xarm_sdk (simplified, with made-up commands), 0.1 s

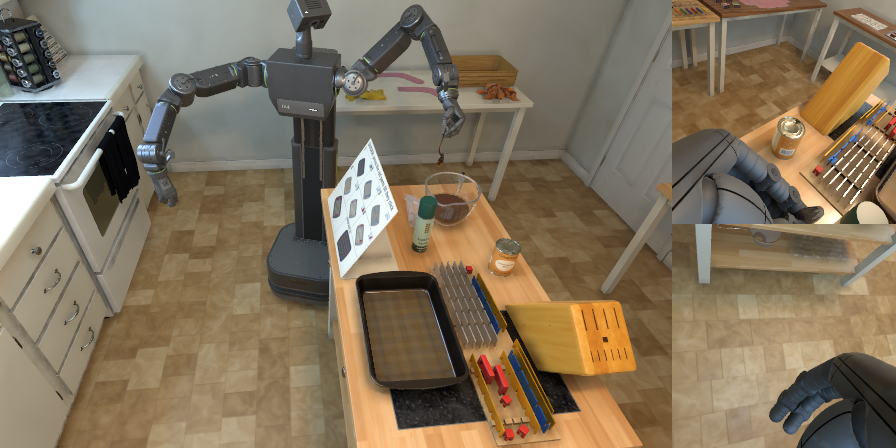R 571 -394 950, -27 -44 -85, 43 74 -52, 30, tips 13 18 105, 20 60 105, 5 61 105, -8 34 55, -18 33 50. L 407 565 1261, 69 -36 -63, -19 -93 31, 0, tips 12 -33 104, 19 -40 104, 5 -43 104, -9 -36 47, -18 -36 43. Base. Camera 1678 447 1894, -75 -14 -64, -20 98 3
right.set_servo_cartesian([571.3, -393.7, 949.8, -148.6, -0.7, 149.5])
right.set_gripper_position(313)
right.move_thumb(12.7, 18.2, 104.8)
right.move_index(19.6, 60.3, 105.1)
right.move_middle(5.1, 60.6, 104.9)
right.move_ring(-8.1, 33.5, 55.3)
right.move_little(-17.8, 32.8, 49.8)
left.set_servo_cartesian([407.1, 565.2, 1261.2, 153.6, -45.4, 7.6])
left.set_gripper_position(0)
left.move_thumb(12.4, -32.8, 103.5)
left.move_index(19.4, -40.0, 104.3)
left.move_middle(5.2, -43.0, 104.5)
left.move_ring(-8.7, -35.9, 46.8)
left.move_little(-18.5, -35.5, 43.0)
base.move(0.0, 0.0, 0.0)

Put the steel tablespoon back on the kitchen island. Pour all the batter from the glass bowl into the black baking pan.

right.set_servo_cartesian([570.9, -394.0, 950.0, -148.7, -0.8, 149.5])
right.set_gripper_position(317)
right.move_thumb(12.8, 18.1, 104.9)
right.move_middle(5.2, 60.1, 105.8)
right.move_ring(-8.1, 33.4, 55.1)
right.move_little(-17.6, 32.8, 49.9)
left.set_servo_cartesian([410.4, 545.5, 1249.1, 151.3, -34.3, 9.6])
left.move_thumb(20.5, -67.7, 81.1)
left.move_index(13.2, -19.9, 91.6)
left.move_middle(3.5, -26.3, 92.8)
left.move_ring(-8.8, -36.0, 46.5)
left.move_little(-18.1, -35.6, 43.1)
